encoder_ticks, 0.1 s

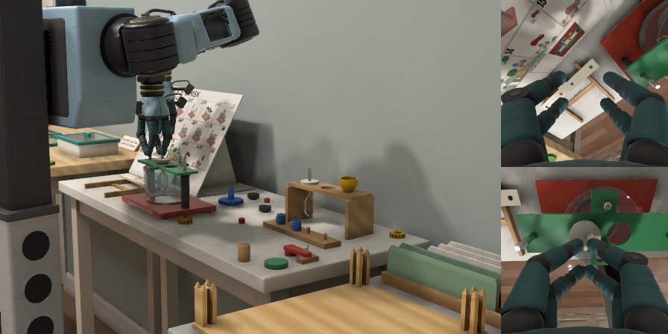R joints 101 -7 -106 91 -79 73 17, 341 117 145, 1 -1 -100, -20 -98 1, 1, tips 18 -8 131, 19 10 131, -19 6 130, -19 -6 130. L joints 107 56 -112 109 -84 79 -95, 458 237 171, 0 0 -100, -82 -57 0, 41, tips 18 29 131, 19 -28 131, -19 -29 131, -19 29 131. Torso joints 718. Base. Camera -755 -1329 430, 69 70 -18, 71 -70 0
3202,1969,843,3089,1148,2882,2242,1,18,-8,131,19,10,131,-19,6,130,-19,-6,130,3262,2682,772,3283,1092,2949,966,41,18,29,131,19,-28,131,-19,-29,131,-19,29,131,718,0,0,2048

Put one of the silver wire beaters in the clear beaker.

3195,1967,835,3088,1141,2875,2244,0,18,0,128,19,-4,124,-19,-3,126,-19,3,126,3262,2682,772,3283,1092,2949,967,41,18,29,132,19,-29,131,-19,-29,131,-19,29,131,718,0,0,2048
